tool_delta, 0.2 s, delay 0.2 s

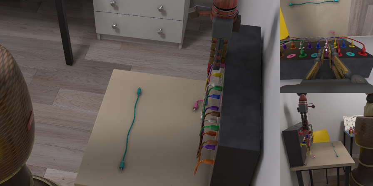R 220 855 929, 2 100 -1, 19 0 98, 12. Camera 1878, -1 73 69, 100 1 0

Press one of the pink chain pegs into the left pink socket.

R501500499500500500515
